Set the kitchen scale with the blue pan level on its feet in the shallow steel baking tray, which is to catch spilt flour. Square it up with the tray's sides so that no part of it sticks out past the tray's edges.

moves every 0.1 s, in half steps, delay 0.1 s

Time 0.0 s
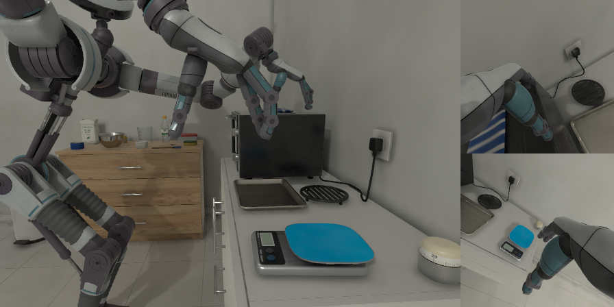C511 R496509357500600500600500506119t521486652i530630654m506630655e383384365 L555504497500600500400500494119t522514652i530370654m506370654e476492590

hold
Rt500498500i500503499m500501500
R500500500t500490496i500512494m500507496
Rt499481490i500519489m500514491
Rt500476484i500524482m500523483 L500500500
Rt501479484i500520482m500524482
Rt501487488i500513487m500515487
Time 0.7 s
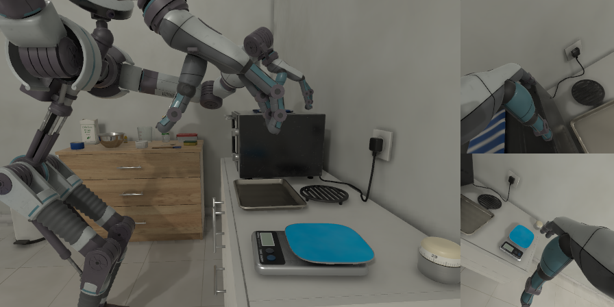C511 R496509357500600500600500506119t521465640i530650641m506648642e383384365 L555504497500600500400500494119t522514652i530370654m506370654e476492590

Rt497494493i500506493m500508492
Rt499497496
hold
hold
R504502501500496500500
R511508502500490500500t501500500
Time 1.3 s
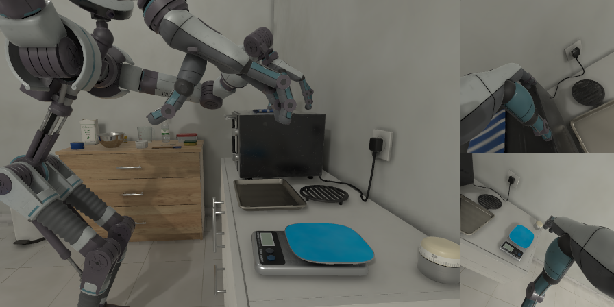C511 R496509357500600500600500506119t520456630i530659631m506660631e383384365 L555504497500600500400500494119t522514652i530370654m506370654e476492590

R520516506500480500500
R531526510500472500500
R541532512500466500500
R548538514500462500500
R553542517502462500500
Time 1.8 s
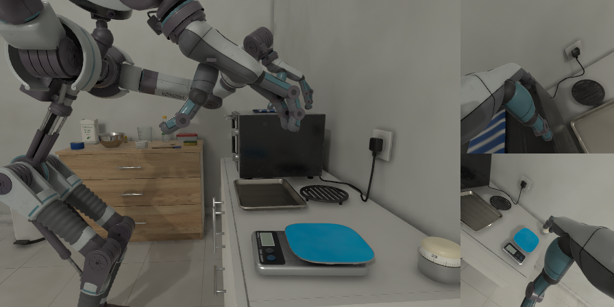C511 R501513359500600500598500521119t521455630i530659631m506660631e385395355 L555503497500600500400500494119t522514652i530370654m506370654e476492590

R555544519502462500500
R557546517500462500500
R555546517500462498500e547604461
R548544516502466498500e538604465
R541540512502470498500e538586478
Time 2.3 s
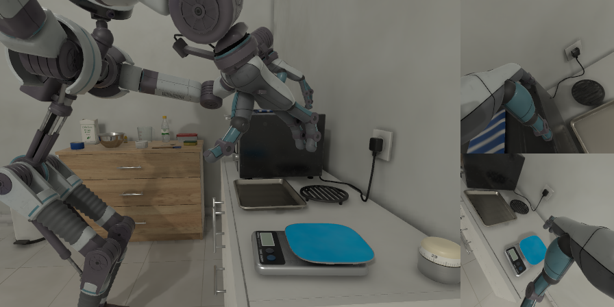C511 R516525364499600499583501556119t521455630i530659631m506660631e397419344 L555503497500600500400500494119t522514652i530370654m506370654e476492590

R537536509500474498500e548556494
R535536511500474500500e561530509
R535540513502472500500e572518520
R537546512502468500500e580512528
R539552510500466498500e589514534
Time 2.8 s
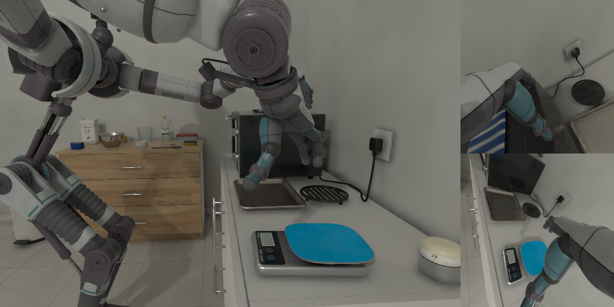C511 R526535367499600500565501576119t521455630i530659631m506660631e411433343 L555503497500600500400500494119t522514652i530370654m506370654e476492590

R539556510500466498500e594518539
R535562511500464500500
R531564512500462500500
R526566509500462500500
R522562506500464498500
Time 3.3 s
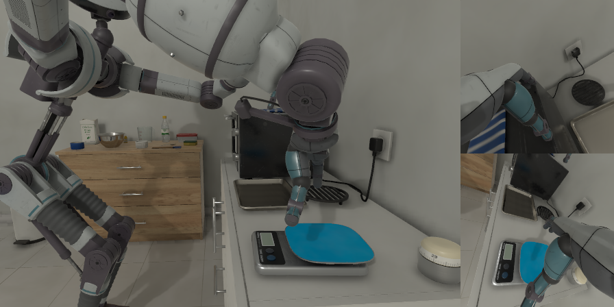C511 R535550370499600500538500593119t522455630i530659631m506660631e434440352 L555504497500600500400500494119t522514652i530370654m506370654e476492590

R515558503500464498500
R509552502500466498500
R504544501500470500500
R502534502500480500500
R502522502500490500500
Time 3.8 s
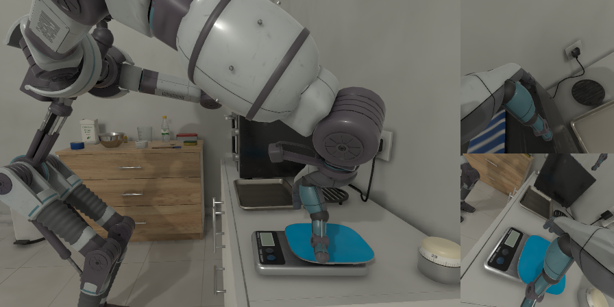C511 R539564371500600500508500600119t522455630i530659631m506660631e448452361 L555504497500600500400500494119t522514652i530370654m506370654e476492590

R500514498498496500500
hold
hold
hold
hold
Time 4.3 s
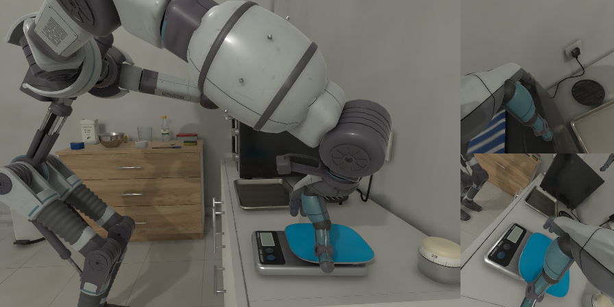C511 R539567371500600500502500600119t522455630i530659631m506660631e451455363 L555504497500600500400500494119t522514652i530370654m506370654e476492590

R500508500t500503502i500498503m500497503
R500516502500502500500t500507505i500494506m500494506
R500518502t500509509i500491509m500491509
R502514500t500511510i500489510m500489510
Rt500511509i500489509m500489509
Rt500510507i500488509m500488509
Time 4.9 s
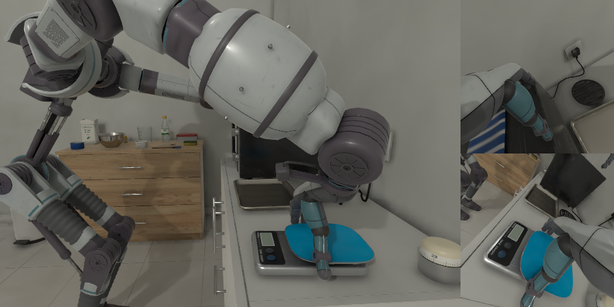C511 R539570371500600500503500600119t521464638i530651639m506652640e452457363 L555504497500600500400500494119t522514652i530370654m506370654e476492590

Rt500507504i500488508m500489508
Rt500500501i500499500m500488507
Rt500495496i500493502m500500499
Rt500503500i500489503m500500497
Rt500513505i499484506m500497498
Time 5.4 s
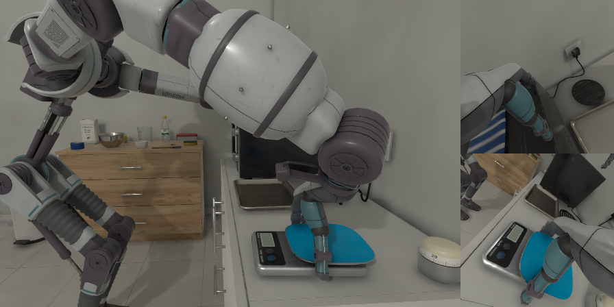C511 R539570371500600500503500600119t522471644i530642646m506638651e452457363 L555503497500600500400500494119t522514652i530370654m506370654e476492590

Rt500516507i499484506m500494501
Rt500515506i499482506m500491503
R500502500t501518506i500481507m500492504
Rt501520506
R500494500i499481506
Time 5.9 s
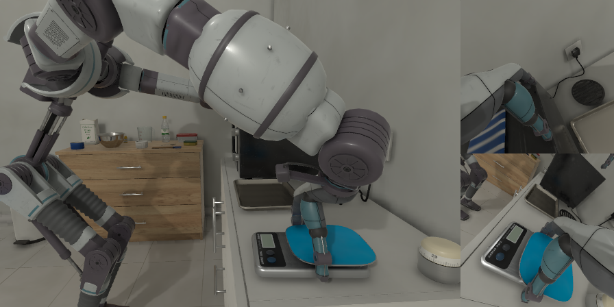C511 R539570371500600500503500600119t522474645i530636649m506633650e452457363 L555503497500600500400500494119t522514652i530370654m506370654e476492590

R499486504t499519505
R499470513498506500500
R499456525500514500500
R495448542500524500500
R492452559502532500500
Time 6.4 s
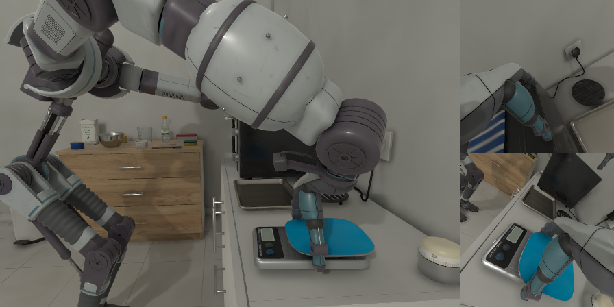C511 R539567372500600500506500600119t523477646i530639649m506635651e449452362 L555504497500600500400500494119t522514652i530370654m506370654e476492590

R492460575502538502500e458450476
R492472586502540502500
R491480590502540502500
R489484592502540500500
R489486592504540499500
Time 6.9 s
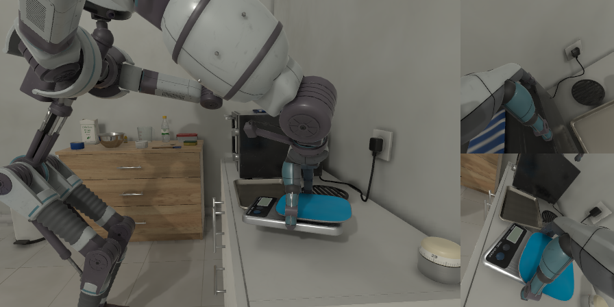C511 R537557392499600501540500592119t523477646i530639649m506635651e440439357 L555504497500600500400500494119t522514652i530370654m506370654e476492590

R489490592504540499500t497516504
R489494592502540502500
R489496594502540502500
R489496594502540502500
R489498594502542500500
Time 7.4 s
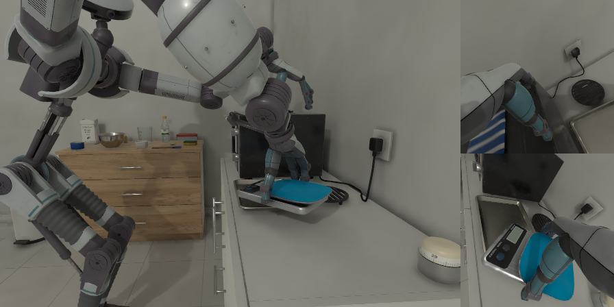C511 R535556413499600503567499574119t522477646i530639649m506635651e442425364 L555504497500600500400500494119t522514652i530370654m506370654e476492590

R489500594502540500500
R489502592500540500500
R491504590500540502500
R491506590502540502500
R489510582502540500500e544494562
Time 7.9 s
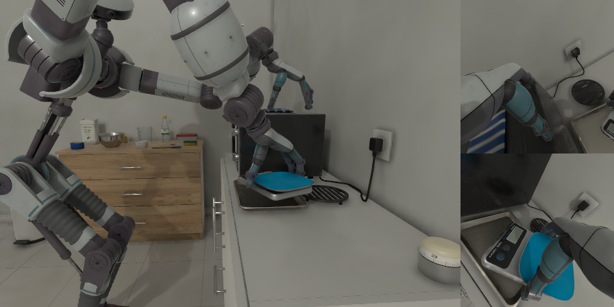C511 R532556439500600505591498541119t522477646i530639649m506635651e453413382 L555504497500600500400500494119t522514652i530370654m506370654e476492590

R491512572502540500500e538510543
R492514559500536500500e532526526
R494518546500530502500i500478507m501493501e527538513
R496518528500518502500e516536497
R501512512502510500500i499476507
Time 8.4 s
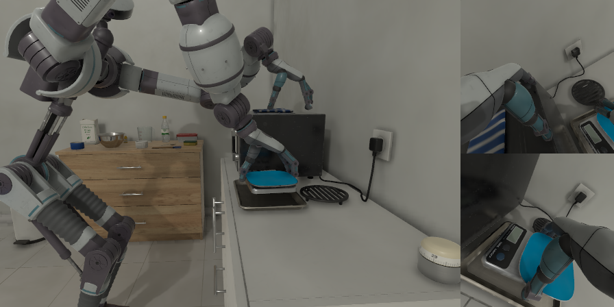C511 R530560456501600506599499511119t522477646i530639649m506635651e463416392 L555504497500600500400500494119t522514652i530370654m506370654e476492590

hold
hold
R498498500
hold
hold
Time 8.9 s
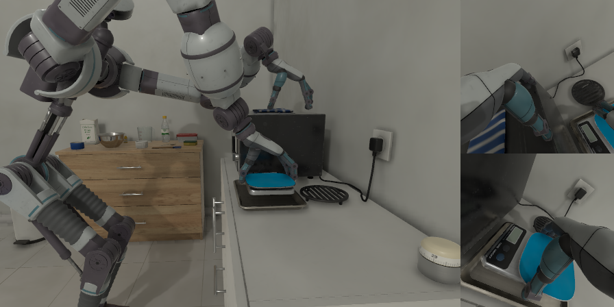C511 R530562458501600507600499504119t522477646i531639649m506635651e464420391 L555503497500600500400500494119t522514652i530370654m506370654e476492590

R498506500t499515504e500514490
R497512503e500528480
R497520503502498500500e501538475
R498520502e501540477
R498522500e502540479
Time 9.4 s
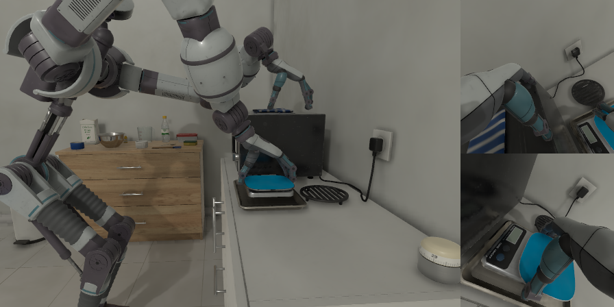C511 R529565459501600507600499505119t522477646i531639649m506635651e464424388 L555504497500600500400500494119t522514652i530370654m506370654e476492590

R498516500e497534478
R498510500e496528480
R498506500e497522486
Rt500515504i498475507m500493501e498512492
hold
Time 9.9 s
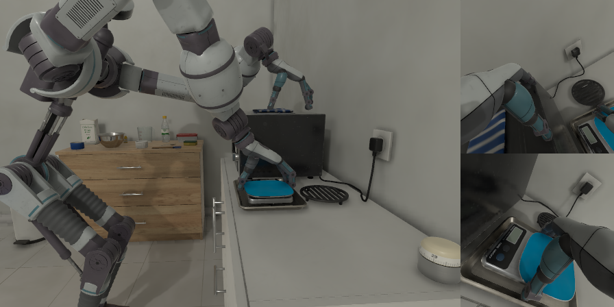C511 R529569459501600508600499505119t522477646i531639649m506635651e464432383 L555504497500600500400500494119t522514652i530370654m506370654e476492590

hold
Ri499476507
R500502500t504512504i499482506m500495501
Rt498504501i500494502m500498500e496506491
R500500500t499500500i499500500m500501500e496516489
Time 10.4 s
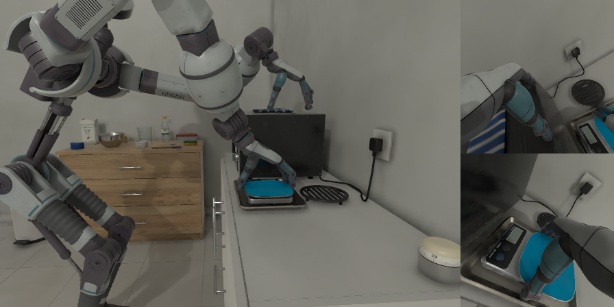C511 R529569459501600508600499505119t523476646i531639649m506634651e463433383 L555504497500600500400500494119t522514652i530370654m506370654e476492590

Rt498499500i500500499e492518481
R500498500t499499499i500500499m500501499
R500496500t498499499e493514485
R500492500t500498498i500502499m500503498e490514482
R500480500t499494495i500508494m500508494e482508473
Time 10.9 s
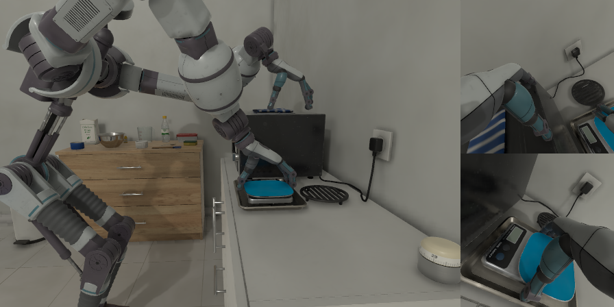C511 R529569459501600508600499505119t523474645i531641647m506637650e462436379 L555504497500600500400500494119t522514652i530370654m506370654e476492590

R498462498t500489492i499510492m500512491e479490478
R494436491t498489490i499510491m500516487
R491414486t499490490i500509492m500513490
R482406475t499497495i500506495m500508494
R478410466
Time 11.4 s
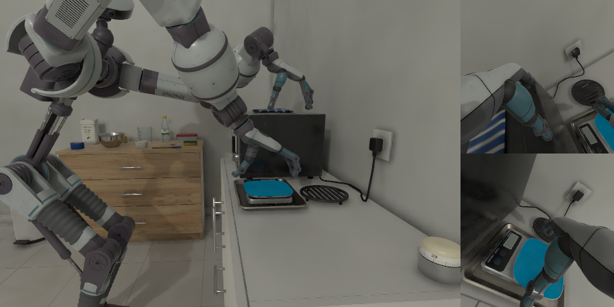C511 R528557457501600508600498505119t521461635i530653637m506654637e455431374 L555504497500600500400500494119t522514652i530370654m506370654e476492590

R478430464
R481454469
R490478482
hold
hold
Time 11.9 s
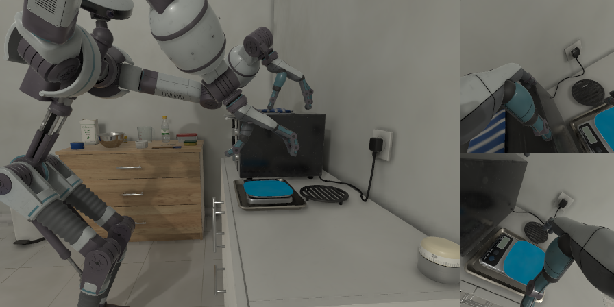C511 R523541450502600508600498505119t521460633i530656635m506656635e443420367 L555503497500600500400500494119t522514652i530370654m506370654e476492590

hold
hold
hold
R500500500
hold
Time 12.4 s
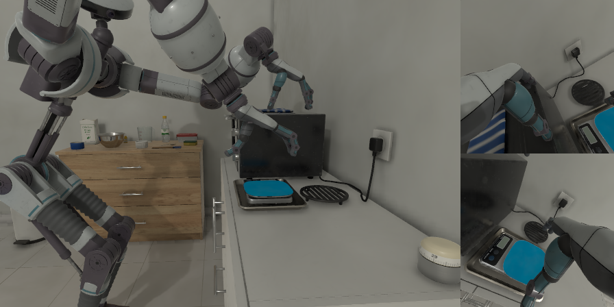C511 R523541450501600508600499505119t521460633i530656635m506656635e443420367 L555503497500600500400500494119t522514652i530370654m506370654e476492590

hold
hold
hold
hold
hold
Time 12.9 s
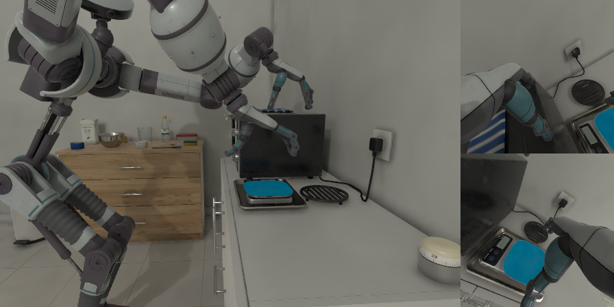C511 R523541450501600508600499505119t521460633i530656635m506656635e443420367 L555504497500600500400500494119t522514652i530370654m506370654e476492590

done
